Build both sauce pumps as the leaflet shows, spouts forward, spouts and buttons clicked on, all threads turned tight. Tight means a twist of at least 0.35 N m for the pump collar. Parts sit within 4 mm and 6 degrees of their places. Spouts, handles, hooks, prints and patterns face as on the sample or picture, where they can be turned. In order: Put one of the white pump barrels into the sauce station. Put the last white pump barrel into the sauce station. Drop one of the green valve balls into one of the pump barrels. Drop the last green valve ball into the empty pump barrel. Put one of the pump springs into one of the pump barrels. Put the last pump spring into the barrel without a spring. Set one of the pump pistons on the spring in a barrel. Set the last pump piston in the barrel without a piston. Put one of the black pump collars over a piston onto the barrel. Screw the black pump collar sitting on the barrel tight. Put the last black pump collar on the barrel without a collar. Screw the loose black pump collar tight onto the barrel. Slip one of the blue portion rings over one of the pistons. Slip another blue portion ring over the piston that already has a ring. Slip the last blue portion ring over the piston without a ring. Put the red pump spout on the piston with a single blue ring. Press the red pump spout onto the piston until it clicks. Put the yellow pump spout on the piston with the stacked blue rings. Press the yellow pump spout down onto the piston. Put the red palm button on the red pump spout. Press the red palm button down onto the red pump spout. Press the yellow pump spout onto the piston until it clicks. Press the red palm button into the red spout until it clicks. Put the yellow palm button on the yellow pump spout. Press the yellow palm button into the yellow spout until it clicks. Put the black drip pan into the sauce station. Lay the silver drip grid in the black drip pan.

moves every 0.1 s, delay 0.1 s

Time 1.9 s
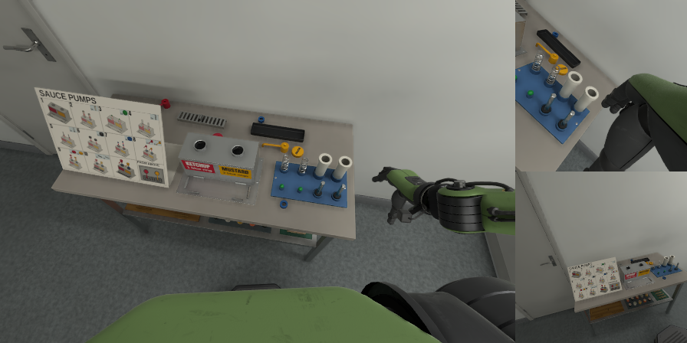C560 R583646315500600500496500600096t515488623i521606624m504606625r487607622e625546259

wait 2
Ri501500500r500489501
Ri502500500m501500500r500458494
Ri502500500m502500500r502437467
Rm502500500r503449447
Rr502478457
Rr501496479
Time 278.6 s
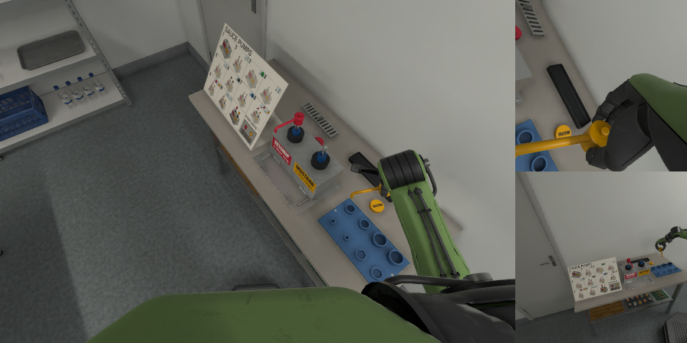C560 R589652326518597483553505584028t515525624i524569626m507569625r490542559e586620244

Rt501504499i500497499 B459501459
Rt501508498i500496499m500497499 B470500470
R499500504t501511498i499494499m500496499r500501498 B483500482
Rt501512497i499493498m500495498
R499501505r500501497
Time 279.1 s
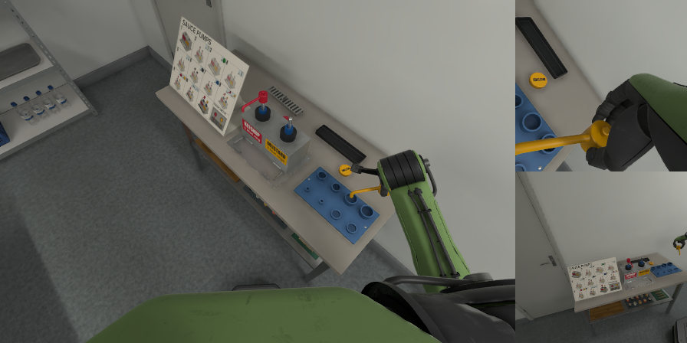C560 R589651327518597483553505584027t515526624i524569625m507569625r490541560e587621246

Rt501510498m500495499r500501497
Ri499494499
hold
hold
Rt501509498i499495499m500497499
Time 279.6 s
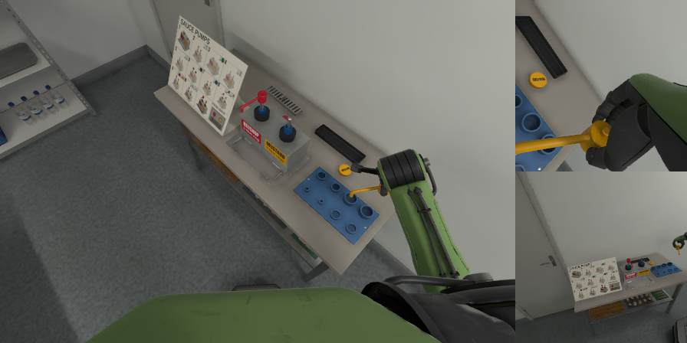C560 R589652326518597483553505584027t515526624i524568625m507568625r490543556e587621244

Rt501507499i499496499m500498499
Rt501506499
Rr500500501
R498499501t500506499
R493499508501498501500i499497500m500499500r500499502
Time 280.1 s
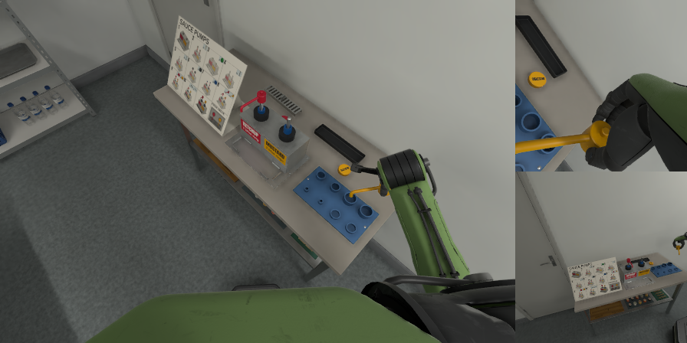C560 R589652326518597483553505584028t515525624i524568625m507568625r490543556e587621244

R486498517502495503500
R478497526502493504500
R473497533502491505500t500504499i500497499r500500501
R470496537502490505500t500503500
R469496538503490505500t500502500i500498499m500499500r500500502
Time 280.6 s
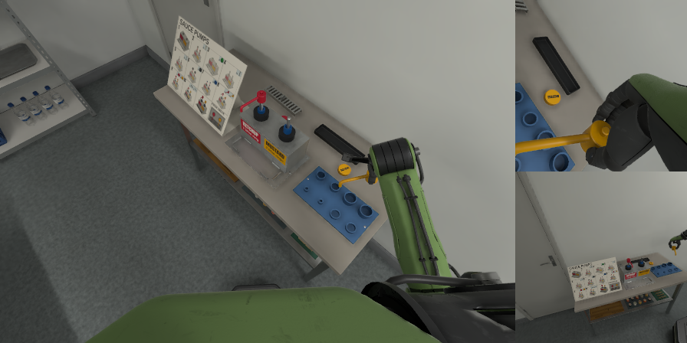C560 R580651337514598487544506590028t515526624i524569626m506569625r490542558e578624253

R468496538503489505500r500499503
R466496538503489505500
R466495537502489504500t501502499r500499502
R466496537502489504500m500500499r500500502
R466496537502490503500
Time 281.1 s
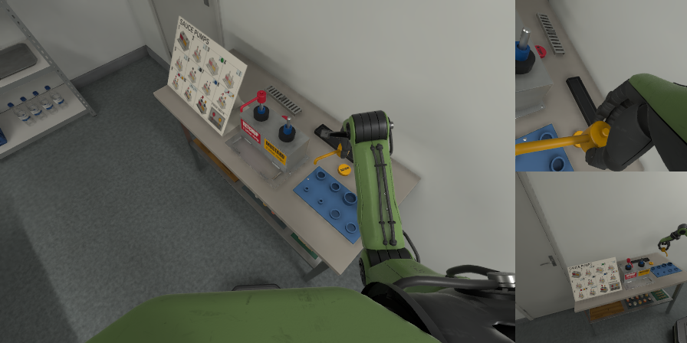C560 R561648360507600493523505597029t515524625i524569625m506569625r490541562e558625273

R467496537502490503500t500506499i499497500m500499500
R467495538502490503500t500510498i499495499m500497499r500500499
R466494537502490502500t501515496i499492498m500494498r500500497
R465493537502490502500t501513497
R466493535501491502500t501511498i499493499m500495499r500500497
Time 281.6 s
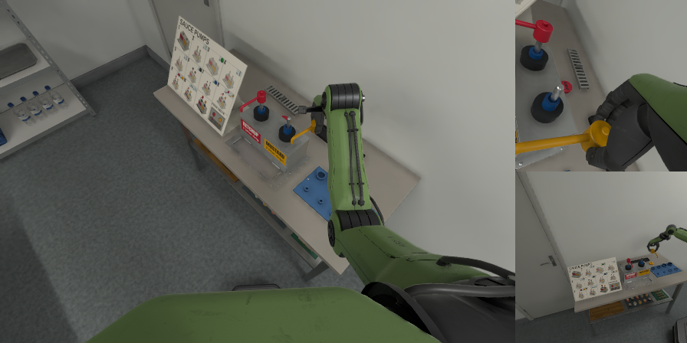C560 R544646379503600497505503600027t515526624i524569625m506568625r490541562e547619287

R467495532501491501500t501510498i499494499r500501497
R471499526502492501500t501510498m500496499
R480505517502495500500t501508498i499496498m500497499r500501498
R489509508501497500500t501505499i499497499m500498500r500501498
R495506503t501504499m500499500r500501500
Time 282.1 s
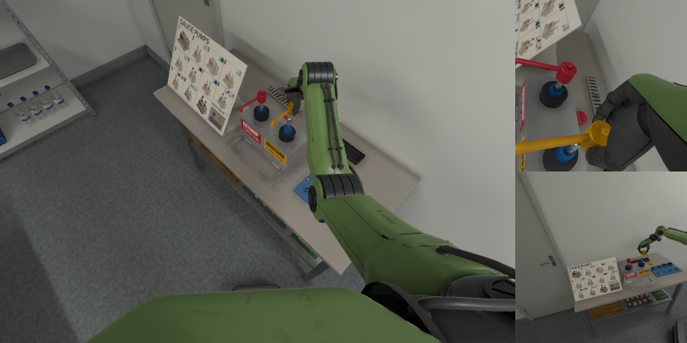C560 R528646395502600499490501599028t515526624i524569625m506568625r490542557e538609300

Rt500506499m500498500r500500501
Ri500495499m500497499
R500500499t500507499
R500503499t500506499i500496499
R500510499501499499500m500498499
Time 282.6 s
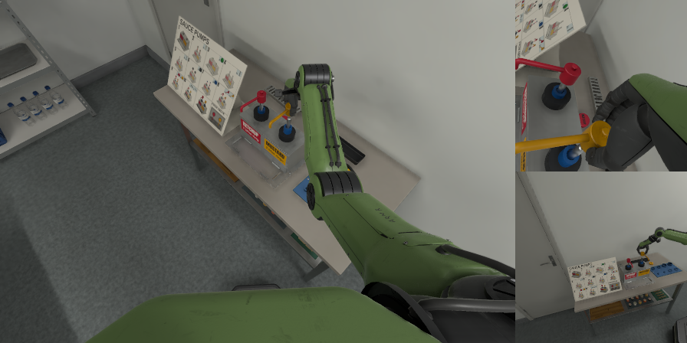C560 R527647395502600499489501599028t515525624i524568625m506568625r490542558e537609300

R500515499t500505499
R500516500i499497500m500499500r500500501
R500513500
R500512500t501506499
R500510500t501504499
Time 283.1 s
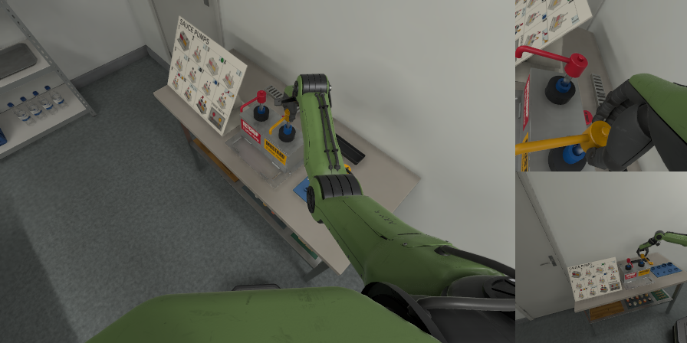C560 R528655395502600500488500599028t515525624i524569626m506569625r490542559e537610299

R500506500t501503499i500498499r500499501
Rr500499502
R500500499500499500500r500499502
Rt500506499i499496499m500498499
Rt501511498i499494499m500496498r500500499
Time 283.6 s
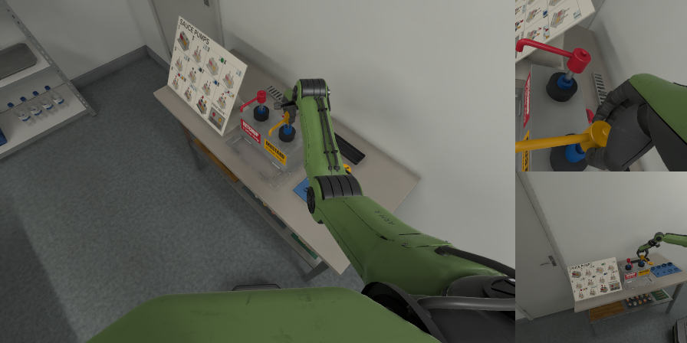C560 R528657395503600500487500599029t516525624i524569625m506569625r490541561e538610299

R500500500500500500500t500507499i499496499m500497499
Rt500501500i500499500m500499500r500500499
Rt500498500i500502500m500501501r500500501
Rt500497500i500503500m500503500
Rt500496500i500504500m500504500
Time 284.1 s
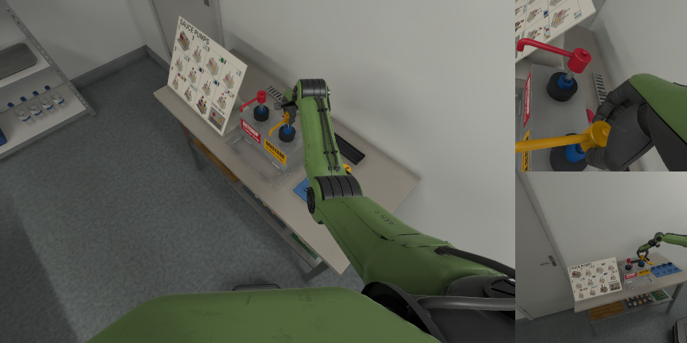C560 R528657395503600500487500599030t515524624i524570625m506569625r490541560e537610299

Rm500504500
Ri500502500m500503500r500499502
Rr500499504
Rt500499500
Rr500500503
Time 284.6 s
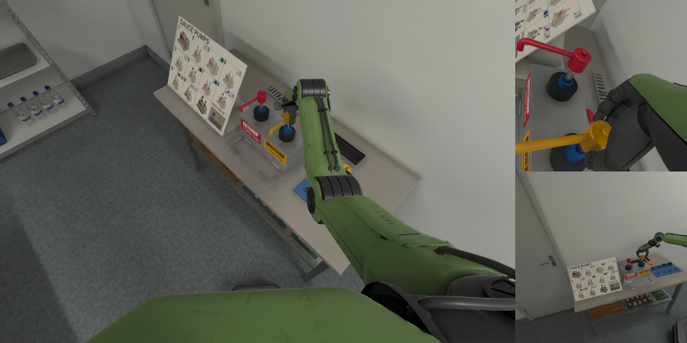C560 R528657395503600500487500599038t515521624i524574625m507574625r490540564e538610299

R500498500
R500490500
R500484500
R500482500500501501500
R499485499
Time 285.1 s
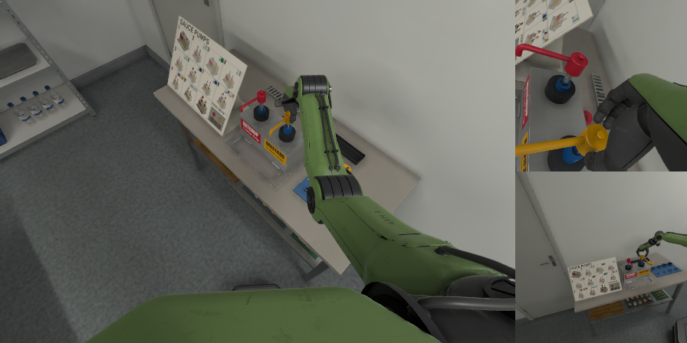C560 R528652395503600500488500599039t515520624i524574625m507574625r490540566e538610299

R500491499
hold
hold
Rt500502500i500498500m500498500
Rt500510500i500490500m500490500
Rt500512500i500488500m500488500
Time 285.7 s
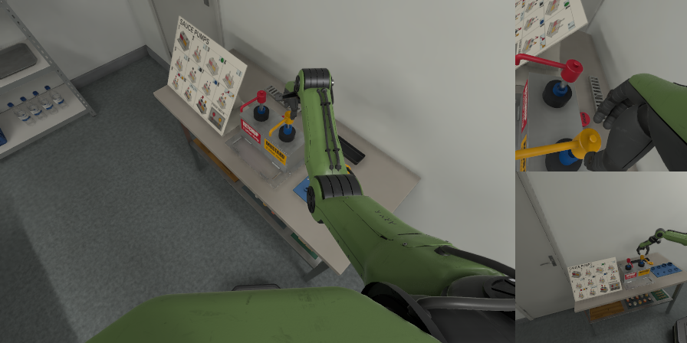C560 R528649395502600500488500599038t515520624i524573625m507574625r490540566e537610299

Rt500511500i500489500m500489500
Rt501507498i499496499m500496499
Rt500499500i500498500m500499500
Rt500505499i499496499m500497499
Rt501517494i499490497m499490496r500500498
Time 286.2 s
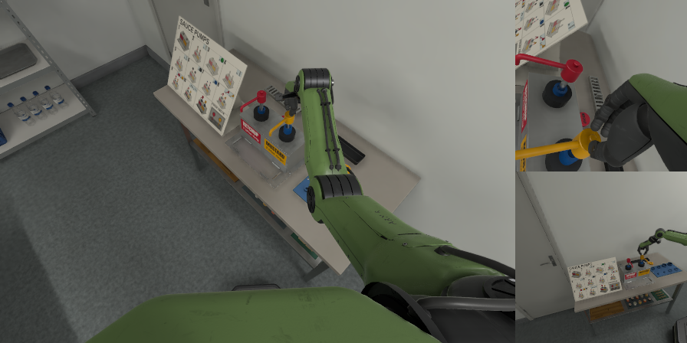C560 R528649395502600500488500599012t516534623i524561625m507561625r490540566e538610299

Rt500499500i500499500m500499500r500500499
Rt500500501i500500501m500500501r500500501
Rt499491504i501505502m500505503
Rm500502501
hold
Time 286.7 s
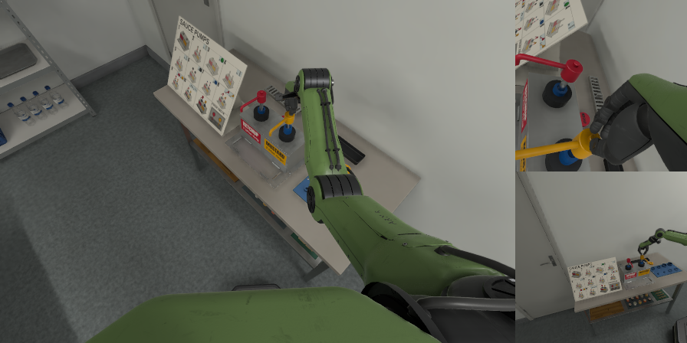C560 R528649395502600500488500599008t515536624i524558625m506559625r490540566e538610299

Rt500499500i500501500
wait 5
R499503501
R498507501
R499510501
R500511501
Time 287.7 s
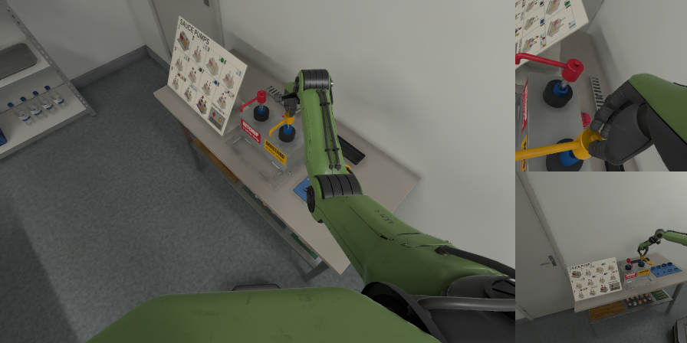C560 R527650395502600500488500599011t515534625i524560626m506560625r490540566e537609299

R501512499
R501516498
R502518499
Rt501501500
R502512498t501502500m500501501
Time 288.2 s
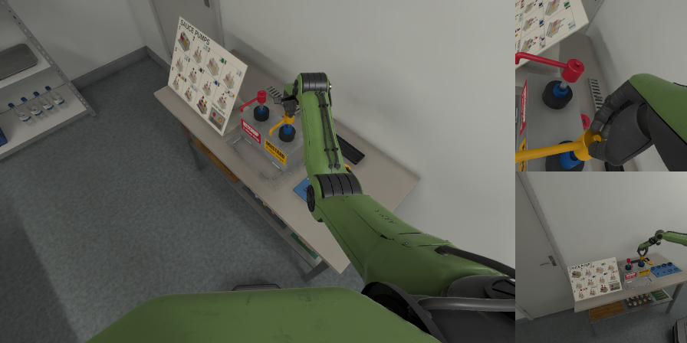C560 R527651398502600503488498599011t514533625i524559625m506559625r490540566e538609301

R501503498i500502501
R501496499m500501501
R501489499t501502499
R500488499t500500499
R500493499t500499500i500499500
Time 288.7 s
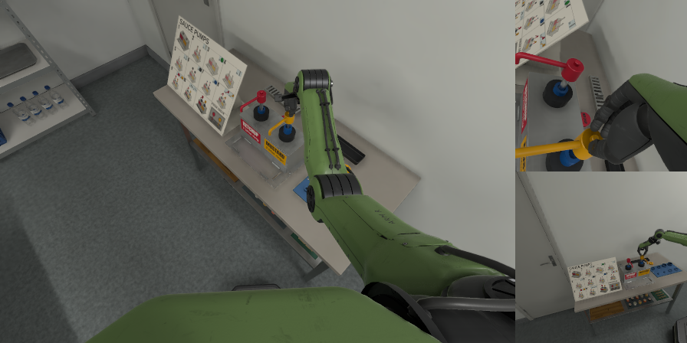C560 R527649395502600500488500599010t515535624i524560626m506560626r490540566e537609299

Rm500500499
hold
hold
hold
R499504499
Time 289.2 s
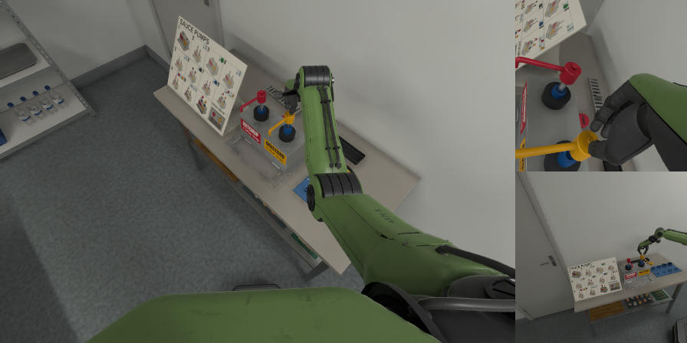C560 R528648395502600500488500599011t515534624i524560626m506560625r490540566e537609299

R499508499
R499511499
R500510500
R500510500
R501512499i500501500
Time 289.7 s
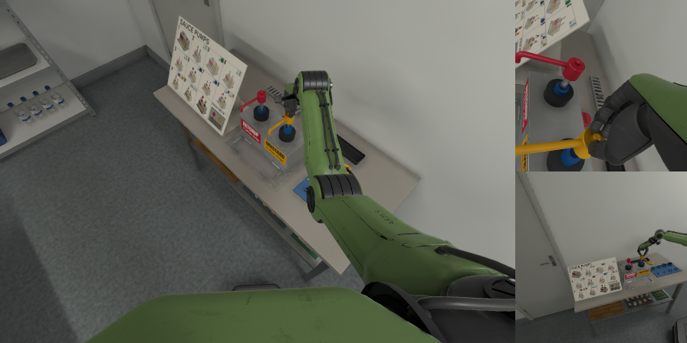C560 R527651396502600501488499599010t515534624i523558625m506560625r490540566e537609299

R501516498
R502519499i501502500
R502520499
Ri501503501m500500501
R501519498t501502500
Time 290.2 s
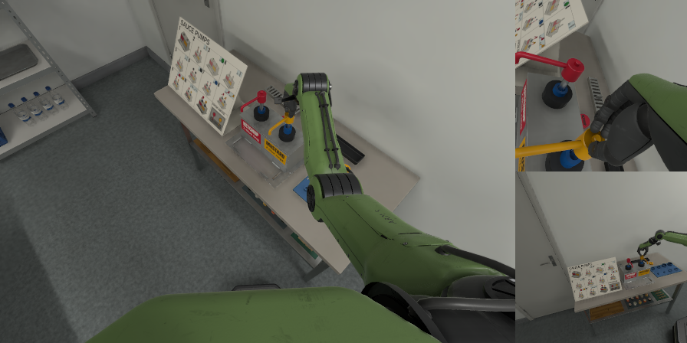C560 R528652398502600503489497599011t515533624i524558625m506560625r490540566e538609301

Ri501504501
R501517497
R501509496
R501498495t501502500i500504502
R500491496
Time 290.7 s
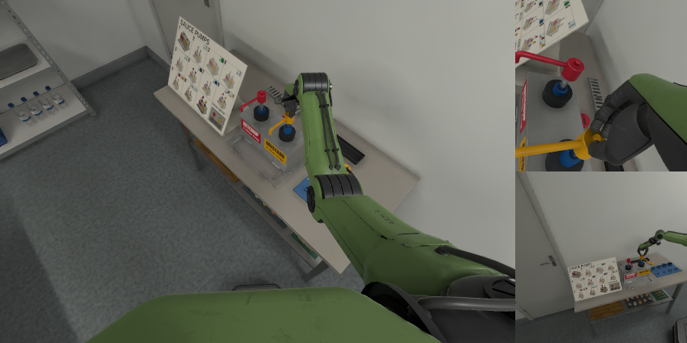C560 R528651396502600501488499599011t515534625i524560625m506560625r490540566e538610299

R499485498
R499488498t500499500i500498499
hold
R500499500i500498499
hold
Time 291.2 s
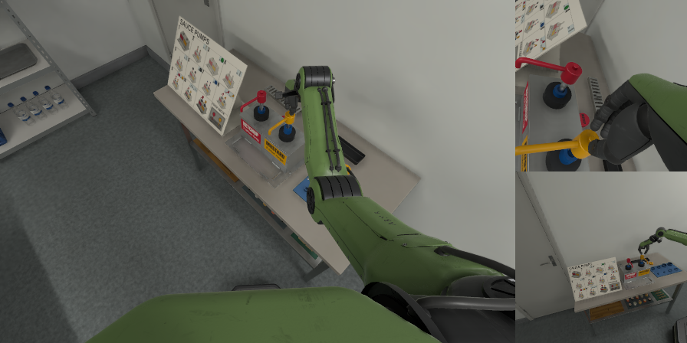C560 R528647394502600500488500599011t515534625i524560625m506560626r490540566e537610299

R501500500t500496500i500503500m500504500
R506496496501501500500t500488500i500512500m500512500
R513494492502503499500t500480500i500520500m500520500
R524500485504505499500t500479500i500521500m500521500
R534508479505507498500
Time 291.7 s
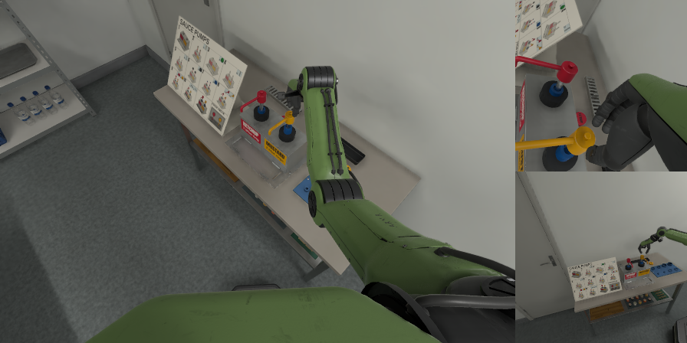C560 R532645392503600503491498600041t515519625i524575626m506575626r490540566e541614294

R540514474506507497500
R541515471506507497500
R540515468505507497500
R539513468505507496500
R539512467506506496500
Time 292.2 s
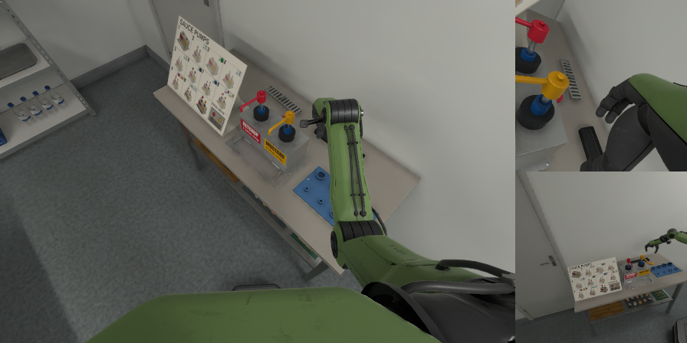C560 R553652377509599512505487599061t515509625i524585625m506585626r490540566e555625274

R538512466506506496500
R538511465505505497500
R538510465505504497500
R539510465505504497500
R539510466504503498500
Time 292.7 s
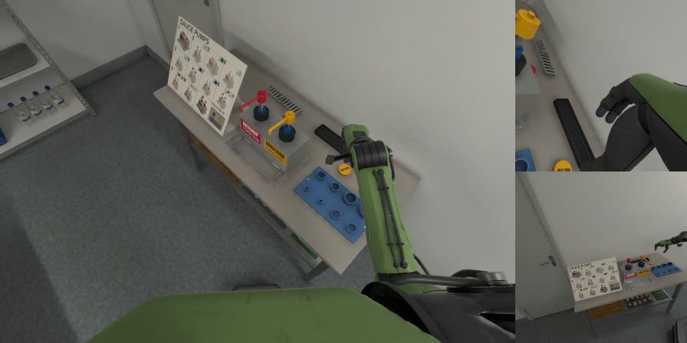C560 R574658358517596522513476596061t515509625i524585625m506585626r490540566e574626249

R540510468504503499500
R541510469503502499500
R542510470502501500500
R543510471502501501500
R543509472501500502500
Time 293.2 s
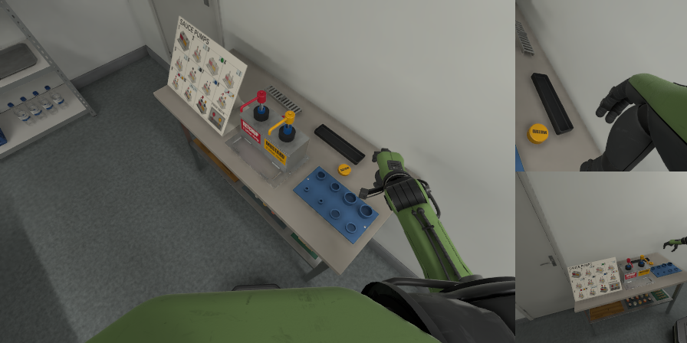C560 R594663343519594527516470594061t515509625i524585625m506585626r490540566e593616234

R543508473499500503500
R544507473498500503500
R544505473497499504500
R542503475496498504500
R538502477496498504500
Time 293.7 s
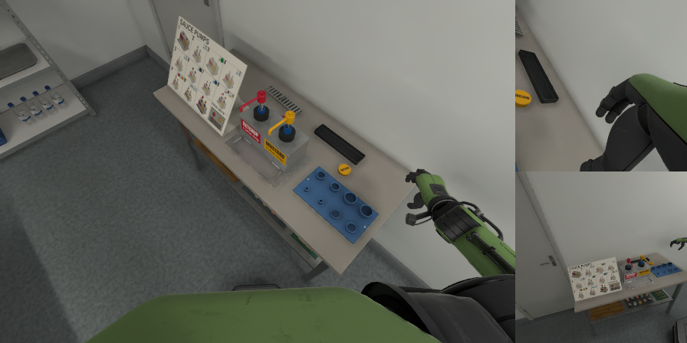C560 R618667328513596526517472595061t515509625i524585625m506585626r490540566e613593227

R529501482496499503500
R519499488497499502500
R509499494498500501500
hold
R500500499
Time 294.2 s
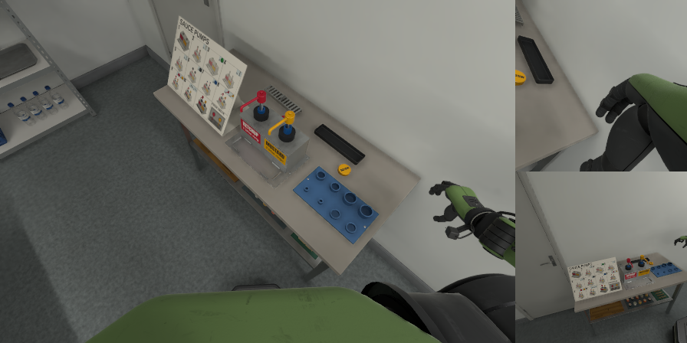C560 R631668319507598520516479596061t515509625i524585625m506585626r490540566e620580229

hold
hold
B504500504
B512500512
B522500523
R499500505 B530501534
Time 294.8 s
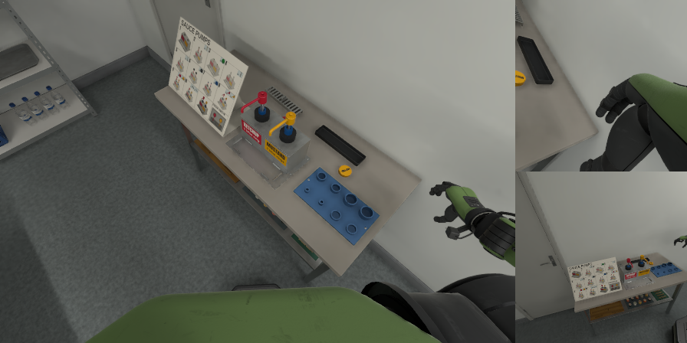C560 R632667319508598520516479596061t515509625i524585625m506585626r490540566e620580233

B538502543
R498500503 B545502549
R498500501 B552503553
B557504560
B562504563
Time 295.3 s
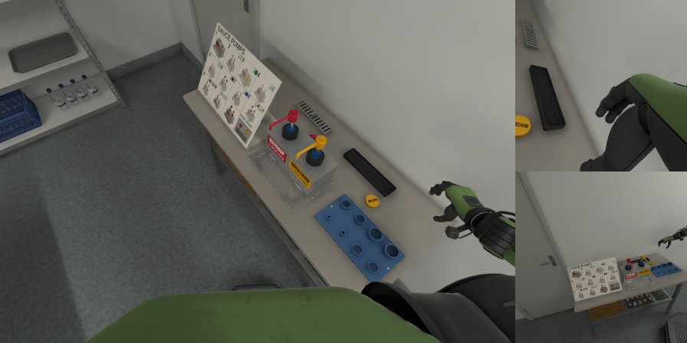C560 R631667319508598520516479596061t515509625i524585625m506585626r490540566e620580236

B565505565
R498500501500499500500 B568505568
R498499501 B569505568
B570505568
B568505567
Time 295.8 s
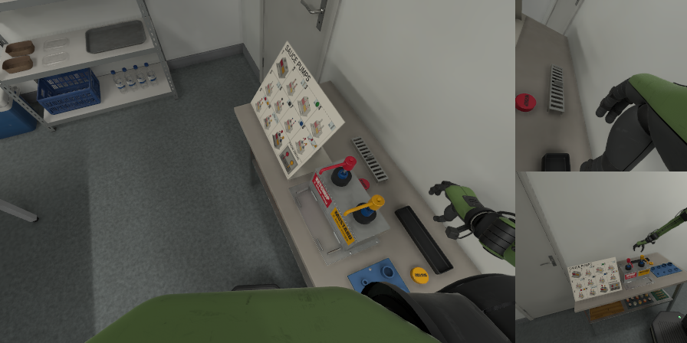C560 R631668319507598520515479597061t515509625i524585625m506585626r490540566e620580229

B567505564
B563505560
B559504556
R499499499 B554504549
B548503544
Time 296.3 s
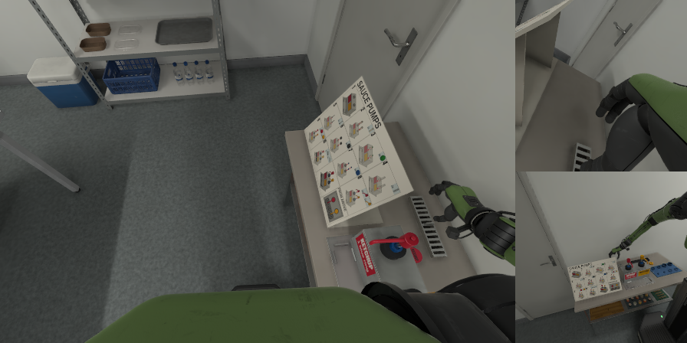C560 R631667319507598520515479597061t515509625i524585625m506585626r490540566e620579228

B540503537
B532502530
R500499497 B524502521
B516501513
R501499497
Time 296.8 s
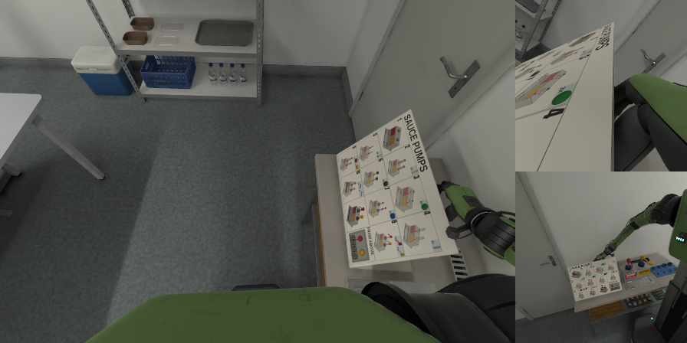C560 R631667318507598520515479597061t515509625i524585625m506585626r490540566e621579228

hold
hold
hold
hold
hold
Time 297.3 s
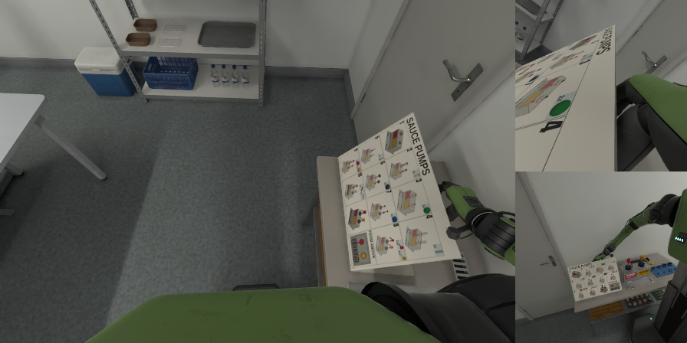C560 R631667319507598520515479597061t515509625i524585625m506585626r490540566e621579230

hold
R500500499
hold
hold
R500503492497500501500 B500500500
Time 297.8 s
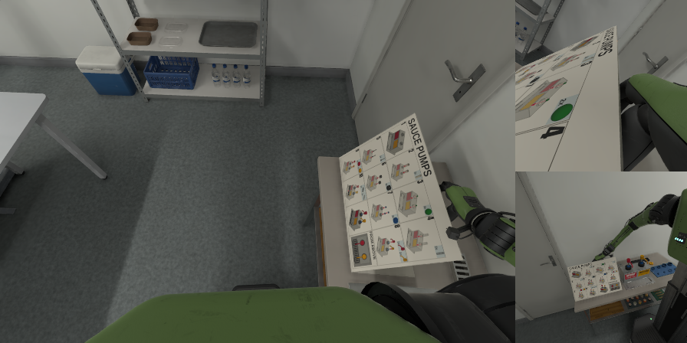C560 R631668319507598520515479597061t515509625i524585625m506585626r490540566e621580229

R500507481495500503500
R499512469492499504500
R499514460490499505500
R500516455489499506500
R503518453490499506500
